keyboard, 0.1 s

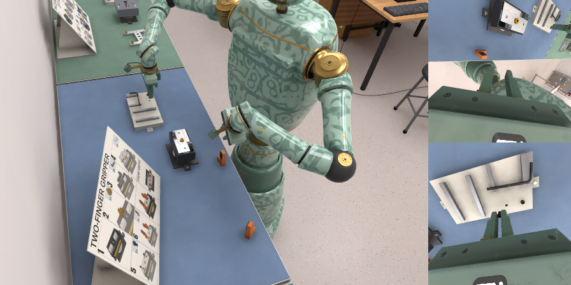R -213 971 1230, 0 100 -1, -32 0 95, 8. L 93 839 875, -19 82 54, -27 -57 78, 25. Base. Camera 1040, 5 71 70, 100 -7 0

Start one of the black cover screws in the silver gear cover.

R> d10 r8 s20 x8
